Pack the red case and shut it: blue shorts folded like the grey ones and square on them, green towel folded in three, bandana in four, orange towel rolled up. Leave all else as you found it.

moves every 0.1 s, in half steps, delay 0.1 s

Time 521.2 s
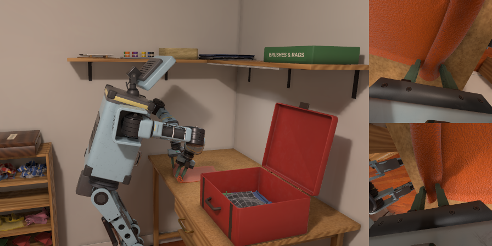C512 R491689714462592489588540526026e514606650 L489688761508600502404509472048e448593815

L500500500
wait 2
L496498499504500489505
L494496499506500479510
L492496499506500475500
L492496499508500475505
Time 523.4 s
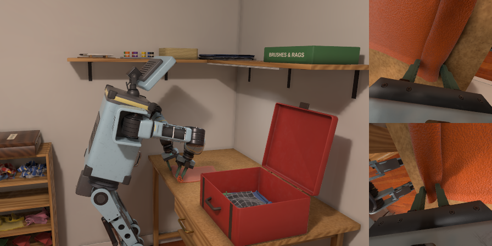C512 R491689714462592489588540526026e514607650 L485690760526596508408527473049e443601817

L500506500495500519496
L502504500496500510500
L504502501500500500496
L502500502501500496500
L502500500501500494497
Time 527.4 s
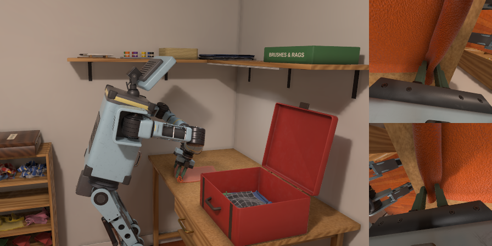C512 R491689714467594491590534526020e515605649 L487689760467594491410466474020e455598809

R502504500504500487500 L502504500505500483500
R502504500504500487497 L502504500505500485500
R502504500502500488500 L502504502504500489500
R502502500501500492497 L502502502501500494497
R502502500501500494500 L502502500501500496500
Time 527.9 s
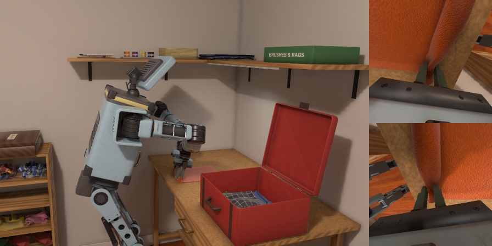C512 R491690714478597494593523527015e515602650 L487690760481598495406480473015e453597811

R500502500501500494497 L502502500500500498497
R500502500501500494500e499488506 L502502502500500498500
R502500500501500496500
R500496500500500502500 L498498500499500504500
R500492500499500508500 L494492499498500512500
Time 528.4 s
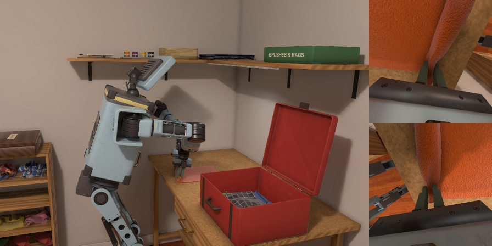C512 R491690714482598495594519528013e515600650 L488690760482598494406481473013e452597811

R500486500496500511500 L494488499498500514500
R498486500496500511500 L494486497496500513500
R498486500498500512500 L492486497495500515500
R498486500498500512500 L492486499496500513500
R500492500 L496492499498500510500
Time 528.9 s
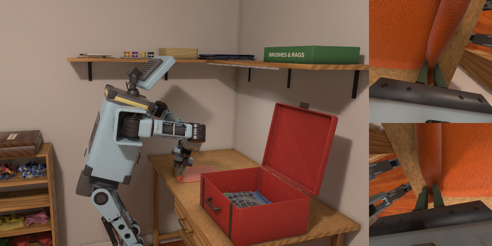C512 R491687714472596492592529527013e515601649 L486687760470595491409468473013e454597810

L500498500499500504500
hold
hold
R500502500496500510500 L500500500499500508500
R502502500495500519500 L500502500495500515500
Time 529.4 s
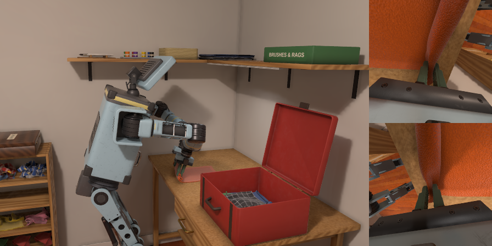C512 R491686714470595491591531527013e515602649 L486686760466594490410465474013e455597809

R504502501494500521500 L502502498493500519500
R504502501494500521500 L502502500495500519500e519510481
R504502503494500521500 L502502500495500519500
R504502503494500521500 L500502500495500519500
R504500501495500519500 L500502500495500519500
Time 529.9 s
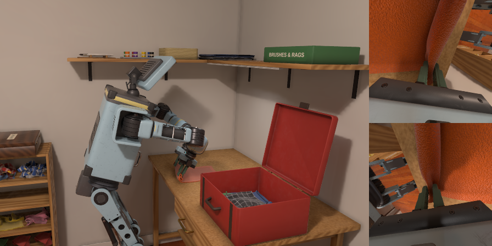C512 R492687715451586486583551524013e513609652 L486686760450585485418448476013e459601804

R502500500494500521500 L502502500495500519500
R504500501492500521500 L502500500495500519500
R504502501493500519500 L502500502495500517500
R508502503495500515500 L506502501496500513500
R508504503498500512500 L508504501498500512500
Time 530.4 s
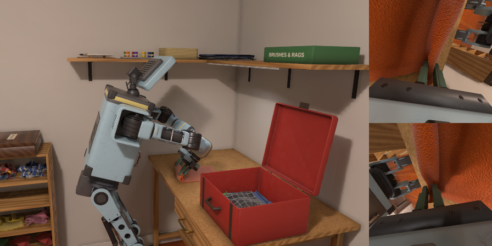C512 R493687715436574481571567521012e508615658 L487687760436575481428433479013e463606799

R510502504499500508500 L508502501498500510500
R506502501 L504502503
hold
hold
R506502501499500504500 L506502503499500504500
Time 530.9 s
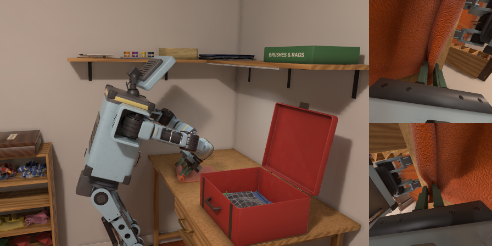C512 R495687716432571481568571520012e506616661 L488687760432571480432429480013e465608796

R511504504496500510500 L511504504498500510500
R513506504496500511500 L511506504496500511500
R511504504496500510504 L510504504496500510503
R508502503500500498500 L508502503500502498500
R504502501502498486505 L506502503504502487507
